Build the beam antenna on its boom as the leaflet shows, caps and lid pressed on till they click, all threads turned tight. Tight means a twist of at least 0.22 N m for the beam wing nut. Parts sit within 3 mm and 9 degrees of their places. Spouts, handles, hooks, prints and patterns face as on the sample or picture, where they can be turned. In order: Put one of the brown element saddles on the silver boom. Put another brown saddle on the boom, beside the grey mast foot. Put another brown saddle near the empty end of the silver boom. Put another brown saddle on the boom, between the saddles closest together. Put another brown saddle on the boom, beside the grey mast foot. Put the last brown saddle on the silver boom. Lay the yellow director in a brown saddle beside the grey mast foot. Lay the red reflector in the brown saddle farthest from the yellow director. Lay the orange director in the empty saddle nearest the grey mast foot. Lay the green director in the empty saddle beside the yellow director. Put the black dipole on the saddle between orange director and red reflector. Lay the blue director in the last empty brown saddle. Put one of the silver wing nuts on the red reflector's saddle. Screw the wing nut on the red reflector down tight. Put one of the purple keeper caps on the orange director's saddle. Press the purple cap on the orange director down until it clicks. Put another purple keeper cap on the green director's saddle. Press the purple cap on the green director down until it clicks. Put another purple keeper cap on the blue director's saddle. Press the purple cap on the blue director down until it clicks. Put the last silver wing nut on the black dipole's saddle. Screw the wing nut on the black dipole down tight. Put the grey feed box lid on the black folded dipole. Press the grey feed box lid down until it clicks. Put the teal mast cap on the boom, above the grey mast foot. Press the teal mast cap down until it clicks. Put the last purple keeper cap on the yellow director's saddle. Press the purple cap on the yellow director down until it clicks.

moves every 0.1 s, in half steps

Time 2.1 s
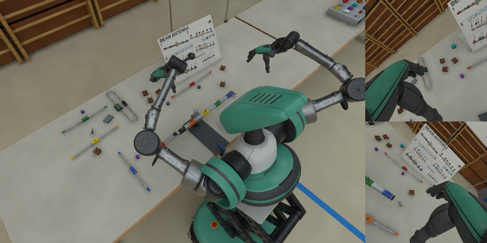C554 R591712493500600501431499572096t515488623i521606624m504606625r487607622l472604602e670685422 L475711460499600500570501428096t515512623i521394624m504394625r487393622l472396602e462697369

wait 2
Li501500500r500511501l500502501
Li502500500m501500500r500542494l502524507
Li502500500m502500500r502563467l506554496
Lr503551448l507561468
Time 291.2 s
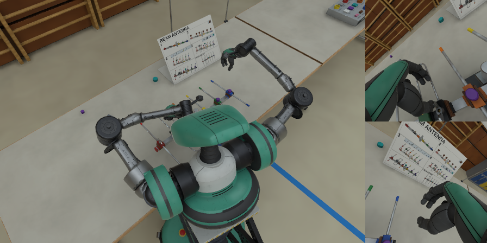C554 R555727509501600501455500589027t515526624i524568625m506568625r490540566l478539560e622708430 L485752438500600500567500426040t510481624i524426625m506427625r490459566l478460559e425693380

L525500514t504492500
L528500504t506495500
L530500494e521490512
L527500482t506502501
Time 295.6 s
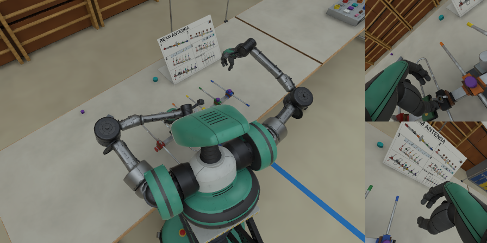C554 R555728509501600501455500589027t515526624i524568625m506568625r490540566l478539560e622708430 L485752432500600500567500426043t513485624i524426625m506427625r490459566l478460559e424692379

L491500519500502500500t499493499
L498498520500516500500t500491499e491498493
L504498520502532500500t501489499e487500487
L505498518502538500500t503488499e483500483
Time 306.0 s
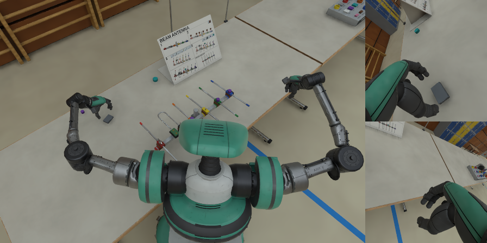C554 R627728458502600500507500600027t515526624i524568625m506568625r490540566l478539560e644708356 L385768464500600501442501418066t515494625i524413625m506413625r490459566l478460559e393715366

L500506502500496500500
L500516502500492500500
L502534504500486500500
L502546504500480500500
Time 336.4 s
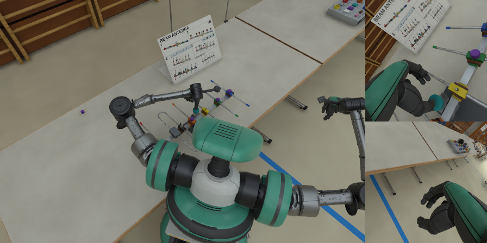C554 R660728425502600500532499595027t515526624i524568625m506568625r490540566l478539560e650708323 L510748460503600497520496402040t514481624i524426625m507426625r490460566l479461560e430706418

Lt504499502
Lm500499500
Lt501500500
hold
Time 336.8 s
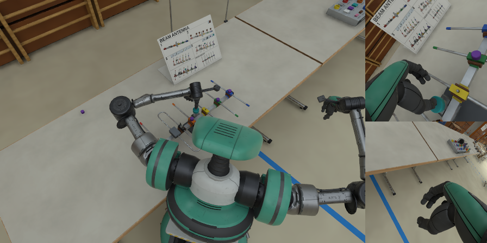C554 R661728426502600500532500595027t515526624i524568625m506568625r490540566l478539560e650708323 L510748461503600497520496402040t516480625i524425625m507425625r490460566l479461560e430707418

L500504500t500499499i500501500m500501500
L500494500
L500482500
L482470501500496500500t499498500i500501500m500501500
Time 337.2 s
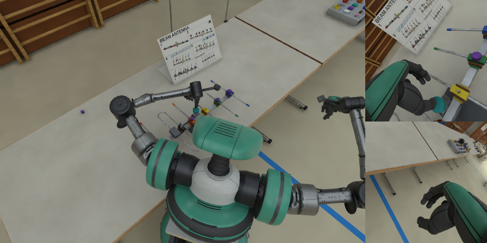C554 R661728426502600500532500595027t515526624i524568625m506568625r490540566l478539560e650708323 L510745461503600497520497402039t516480624i524426625m507426625r490460566l479461560e430706418

L458468503500492500500t500490499i500505499m500505499r500500498l500500499
R498500498 L430482505502488500500t499498500i500503500m500502500r499500500l501500500
L408502509502484502500t500493499i500504499m500504499r500500499l500500499
L396514510500480502500t500503501i500499501m500499501r500500501l500500501e444512446
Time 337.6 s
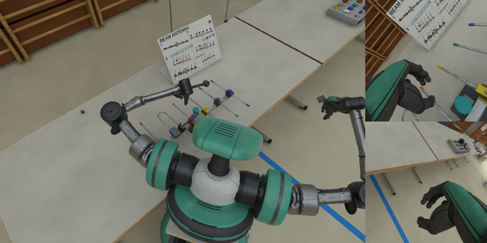C554 R660728426502600500532500595027t515526624i524568625m506568625r490540566l478539560e650708323 L494743463503600498530498405029t515474624i524430625m507430625r490460565l479461559e422707411

L395514512500480500500
L394514510500482500500t500504501
L394516510500480502500
L397516512500480502500
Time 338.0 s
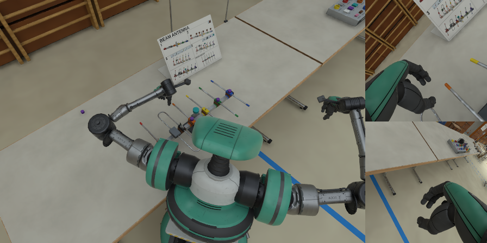C554 R660728426502600500532500595027t515526624i524568625m506568625r490540566l478539560e650708322 L471746466503600499544498410034t515477625i524428626m507428626r490460566l478461560e410711397

L397516512500480502500
L394514510500480502500
L394514510502480502500
L394516510502480502500
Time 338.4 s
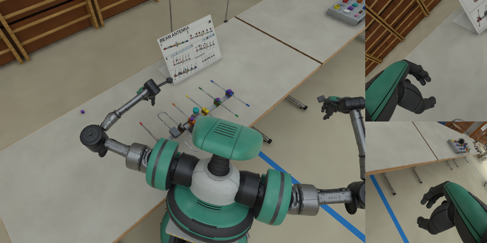C554 R660728426502600500532500595027t515526624i524568625m506568625r490540566l478539560e650708322 L448750468502600500557499418034t515477625i524428626m507428626r490460566l478461560e404714385

L395514512500482502500
L397514512500480500500e485510463
L397514512502480500500e489510467
L394516510502480502500e492510473
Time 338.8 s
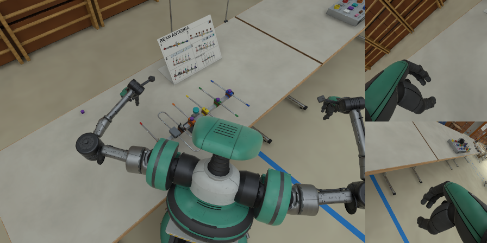C554 R660728426502600500532500595027t515526624i524568625m506568625r490540566l478539560e650708323 L425753471502600500568499427034t515477625i524428626m507428626r490460566l478461560e401716377

L394514510500480502500e494506478
L394514510500480502500e497502488
L395514512500482502500e497502490
L395516512502482502500e498504496
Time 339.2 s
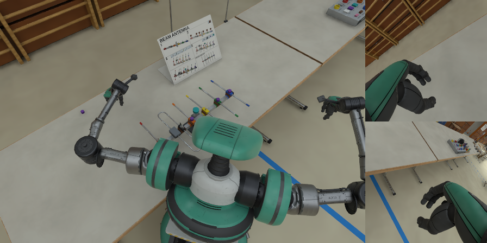C554 R660728426502600500532500595027t515526624i524568625m506568625r490540566l478539560e650708322 L402756473501600500578499437034t515477625i524428626m507428626r490460566l478461560e401716373

L396516510502480502500
L396514510500480502500
L395512512500480502500
L395514512502480502500
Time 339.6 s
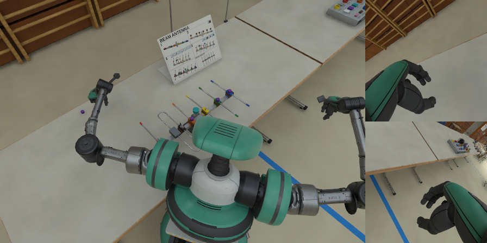C554 R660728426502600500532500595027t515526624i524568625m506568625r490540566l478539560e650708322 L380759475501600500586499449034t515477625i524428626m507428626r490460566l478461560e401716375

L397514512502480502500
L397514512500480502500
L397514514500480504500
L403514513502482504500
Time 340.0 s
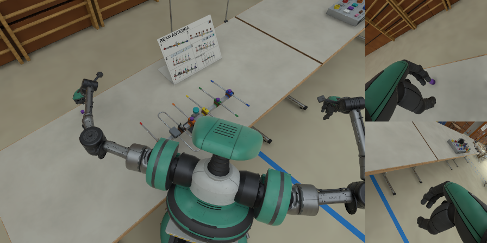C554 R660728426502600500532500595027t515526624i524568625m506568625r490540566l478539560e650708322 L357763477500600500593500462034t515477625i524428626m507428626r490460566l478461560e403715383

L415516511502484502500
L442518506500490502500
L474524504500496502500
L494518504502498502500
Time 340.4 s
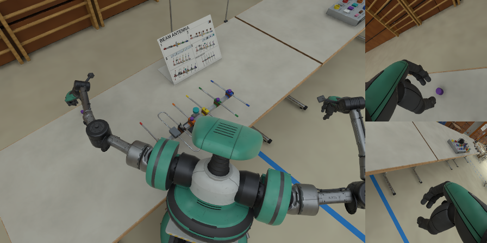C554 R660728426502600500532500595027t515526624i524568625m506568625r490540566l478539560e650708322 L347767478500600500595500468034t515477625i524428626m507428626r490460566l478461560e407715392

L500508502
hold
hold
L498508500
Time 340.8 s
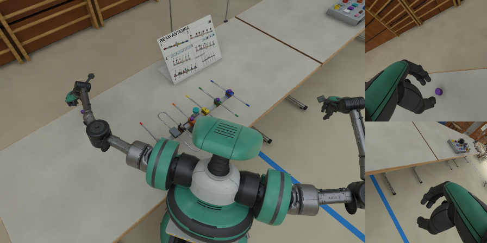C554 R660728426502600500532500595027t515526624i524568625m506568625r490540566l478539560e650708322 L347768479500600501595501468034t515477625i524428626m507428626r490460566l478461560e407715392

L494520500
L490538501
L488550501
L492550501
